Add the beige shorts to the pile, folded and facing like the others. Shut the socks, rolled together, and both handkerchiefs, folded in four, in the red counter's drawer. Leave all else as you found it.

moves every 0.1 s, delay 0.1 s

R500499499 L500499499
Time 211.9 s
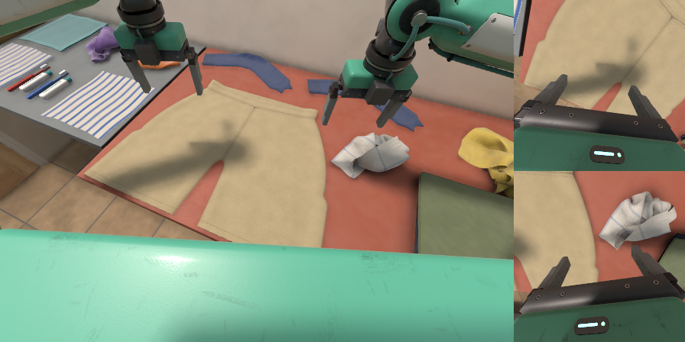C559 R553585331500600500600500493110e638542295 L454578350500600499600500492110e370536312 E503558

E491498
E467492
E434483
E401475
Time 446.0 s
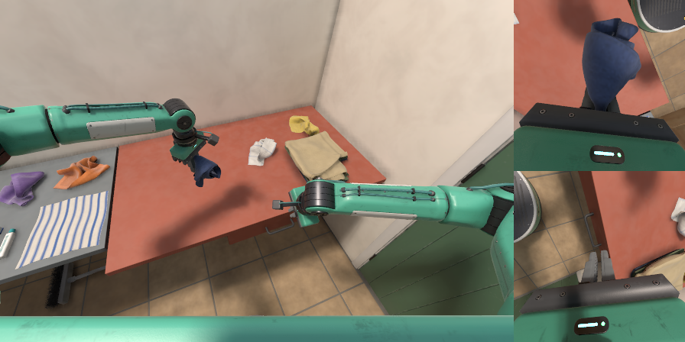C548 R531656340485593535473463589007e629591299 L448635371499600501456500410013e378555315 E500548

R502499499
hold
hold
hold
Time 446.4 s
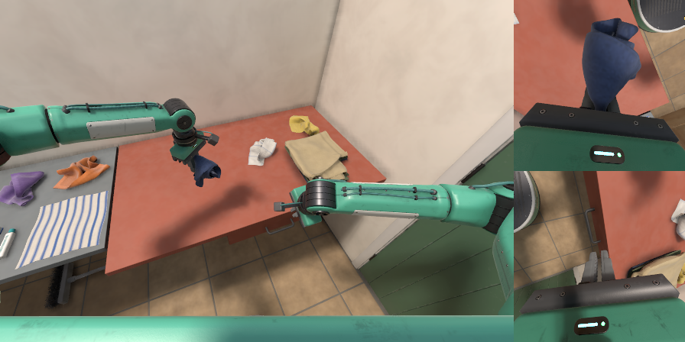C548 R532656340487593535469463587007e629590300 L448635371499600501456500410013e378555315 E500548

R500500499 L500500499
R500504499e499507501 L500504499e502507501
R500511499e499514501 L500511499e502514501
R500518499e499520500 L500518499e502520501
R500523500e499522500 L500523499e502523502
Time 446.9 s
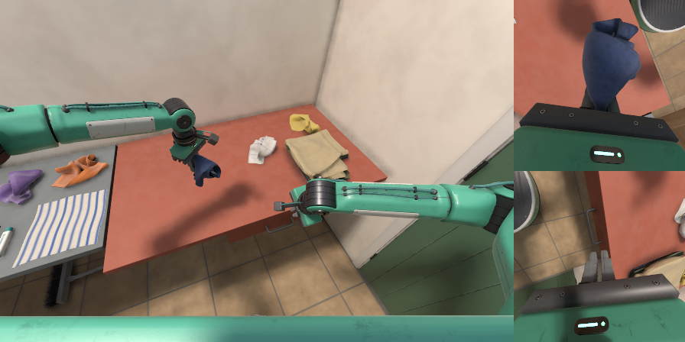C548 R532656340487593535469463588007e629589300 L448635371499600501456500410013e378554315 E500548

R500527499e498525500 L500527498e502526502
R500525499e498524500 L500525499e502526502
R500520499e499521501 L500520499e502522501
R500519499e499520501 L500519499e502521501
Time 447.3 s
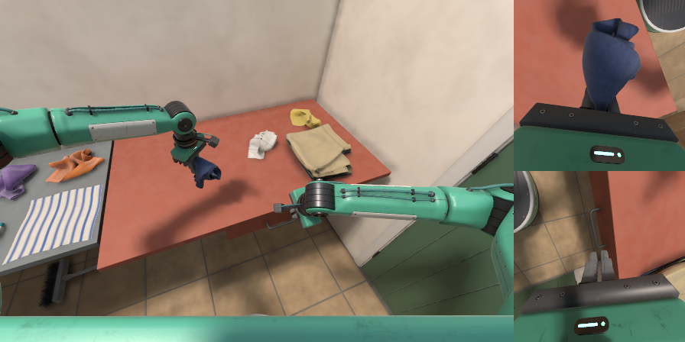C548 R532658340487593535469463588007e629590299 L448637371499600501456500410013e378555315 E500548

R501520499e499521501 L500519498e502522501
R500521499e499522501 L500520499e502523501
R500521499e499523501 L500521499e502524501
R500521499e499523501 L500521499e502524502
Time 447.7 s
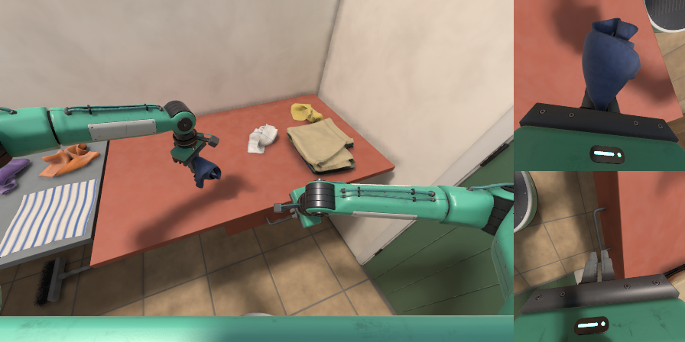C548 R532658340487593535469463588007e629590300 L448637371499600501456500410013e378554315 E500548

R500520499e499522501 L501520499e502523501
R500516499e500519501 L500515499e501520501
R500509499e500514501 L500509499e501514501
Re500505501
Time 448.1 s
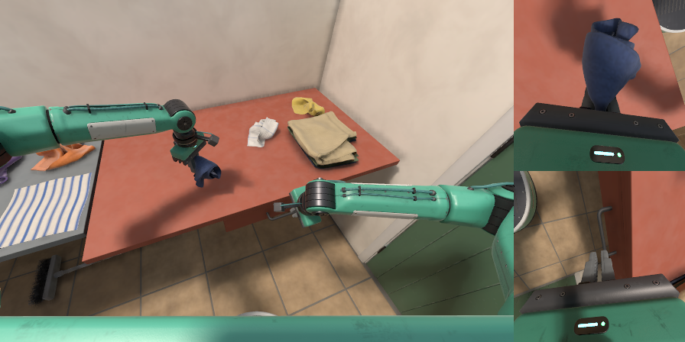C548 R532656340487593535469463588007e629590300 L448635371499600501456500410013e378554315 E500548

hold
R500500499
hold
hold
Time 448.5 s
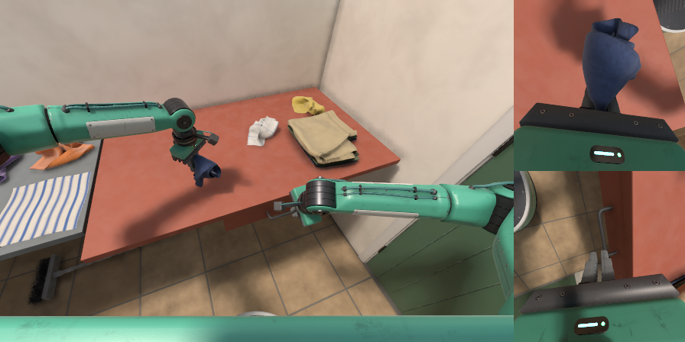C548 R532656340487593535469463587007e629590300 L448635371499600501456500410013e378555315 E500548

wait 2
R499502500501500500506
R498506503501500500507
R496510505
R495512507500500500507
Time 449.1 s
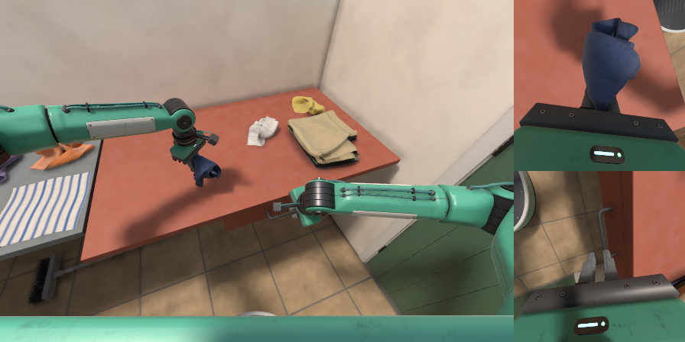C548 R532657341487593536469462587014e628591300 L448635371499600501456500410013e378555315 E500548

R494516509
R494519510500500499504
R495521509
R495521509
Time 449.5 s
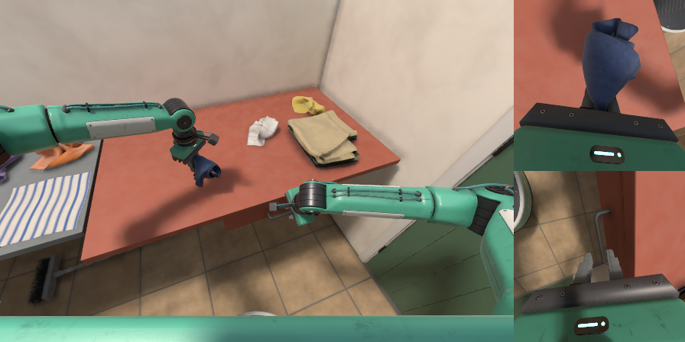C548 R530664345488593535469463587025e625594302 L448635371499600501456500410013e378555315 E500548

R496521510
R497521509
R498519506
R498516505
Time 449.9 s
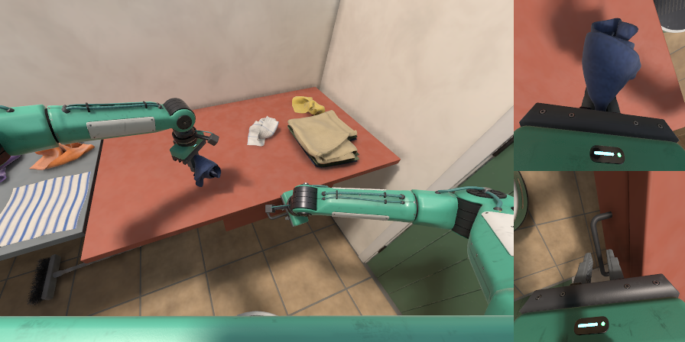C548 R528674349488593535469463587025e621599303 L448635371499600501456500410013e378555315 E500548

R498512503
R500508502
R500503501
hold
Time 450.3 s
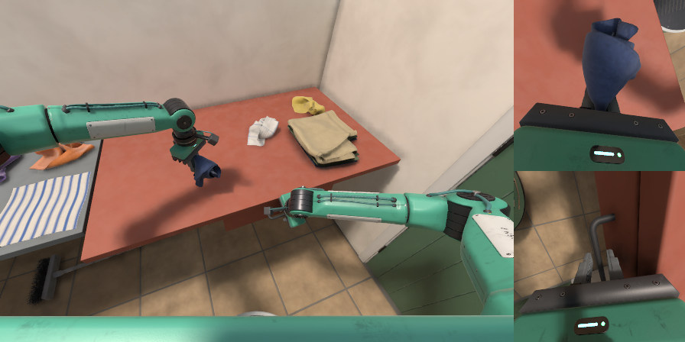C548 R527680351488593535469463587025e618602303 L448635371499600501456500410013e378555315 E500548

R500499499
R500499499501500500474
hold
hold
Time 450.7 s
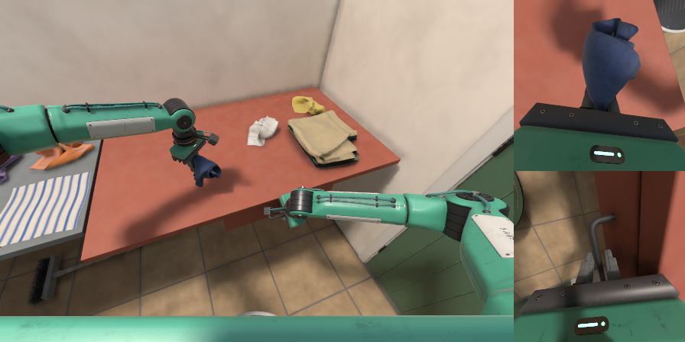C548 R527680351488593536469462587010e618602303 L448635371499600501456500410013e378555315 E500548

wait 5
R501500499
R501500500
hold
hold
R502500497
R503500495
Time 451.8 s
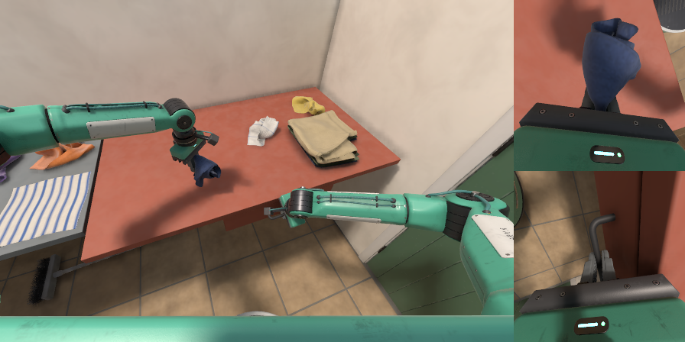C548 R527680351488593536468462587010e618602303 L448635371499600501456500410013e378555315 E500548

R504500491
R506500486
R507500483499501500500
R508500479
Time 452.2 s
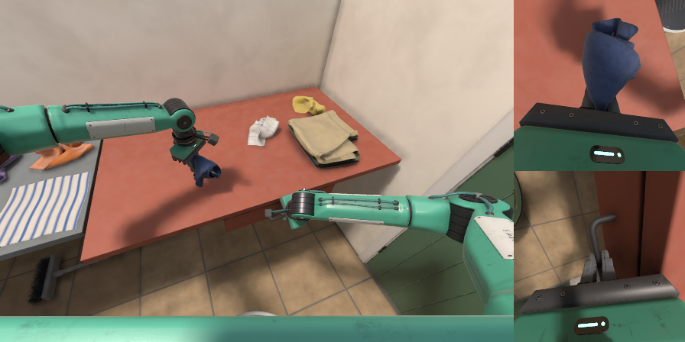C549 R528680349487592537469461586010e620602301 L448635371499600501456500410013e379555314 E500548

R508500478e507498495
R507500481e506498496
R505500489
R503500493
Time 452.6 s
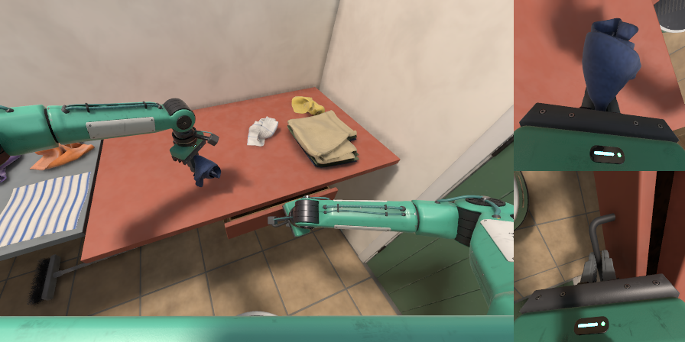C548 R530680343488592536468462587010e622602300 L448635371499600501456501410013e378555315 E500548

R502500496
hold
hold
R502500496
R503500493
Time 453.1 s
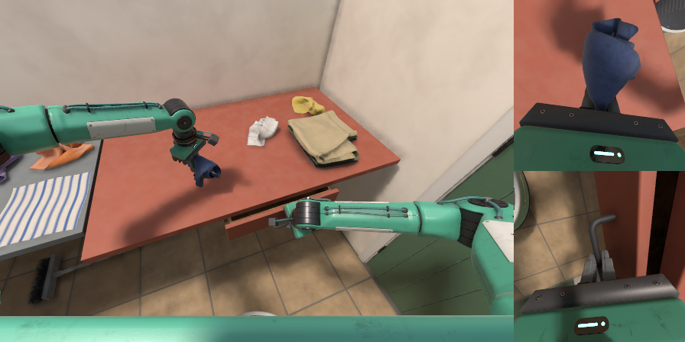C548 R530680342488592536468462587010e623602299 L448635371499600501456500410013e378555315 E500548

R504500490
R505500487
R506500484
R507500481
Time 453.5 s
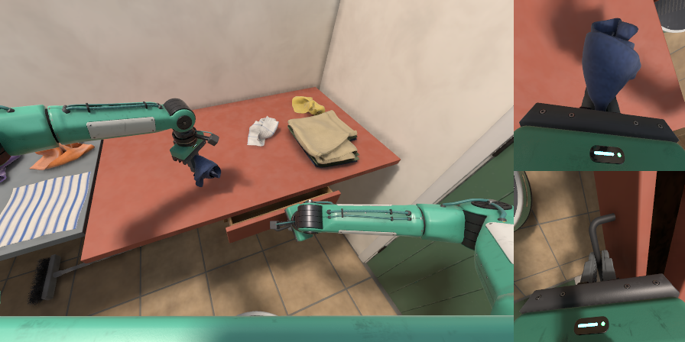C548 R531680339488592536468462587010e625602297 L448635371499600501456500410013e378555315 E500548

R508500478
R509500476
R509500475
R509500475
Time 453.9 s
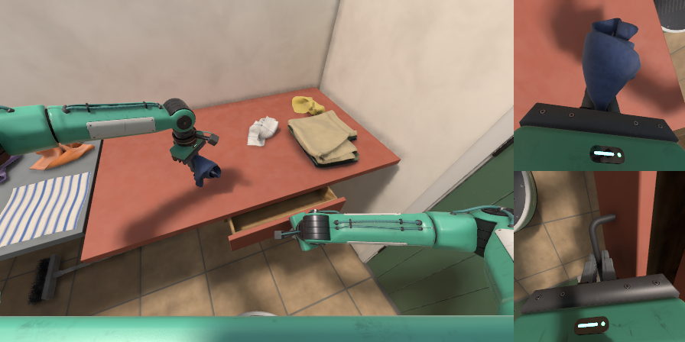C548 R534680332488592536469462587010e629603293 L448635371499600501456500410013e378555315 E500548

R509500475
R509500475
R509500474e510498490
R509500475
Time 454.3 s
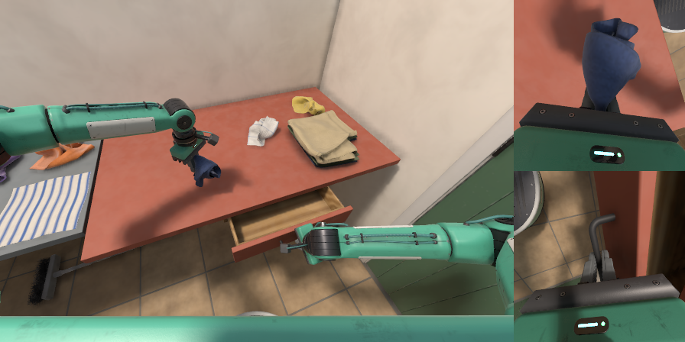C548 R538680321488592537469462587010e633603287 L448635371499600501456500410013e378555315 E500548

R509500475
R509500475
R509500475
R508501476
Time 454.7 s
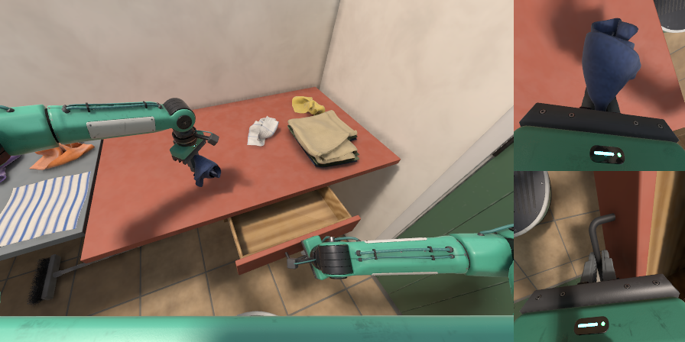C548 R542680311488592536469462587010e637603282 L448635371499600501456500410013e378555315 E500548

R508501477
R507501480
R506501483
R504501486
